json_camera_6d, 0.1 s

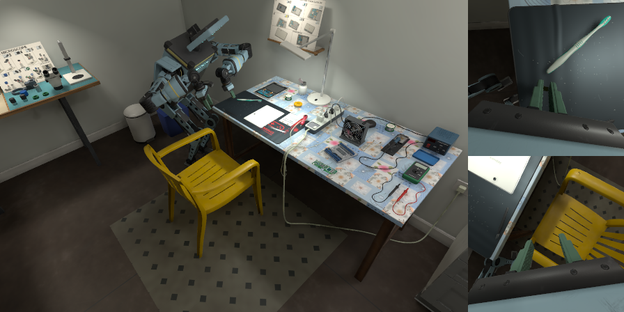R -151 -317 1661, 41 71 58, -12 67 -73, 50. L -5 -451 1985, 37 59 71, 39 60 -70, 12. Base. Camera 1035, -6 -74 -66
{"right": {"position": [-0.151, -0.317, 1.661], "rotation": [0.906, -0.227, -0.357, -0.121, 0.668, -0.734], "gripper": 0.050}, "left": {"position": [-0.005, -0.451, 1.985], "rotation": [0.844, -0.537, 0.005, 0.386, 0.600, -0.701], "gripper": 0.012}, "base": [0.000, 0.000, 0.000]}

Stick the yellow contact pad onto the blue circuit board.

{"right": {"position": [-0.151, -0.317, 1.661], "rotation": [0.906, -0.227, -0.356, -0.121, 0.668, -0.734], "gripper": 0.050}, "left": {"position": [0.047, -0.469, 1.997], "rotation": [0.815, -0.577, 0.052, 0.452, 0.577, -0.680], "gripper": 0.011}, "base": [0.000, 0.000, 0.000]}
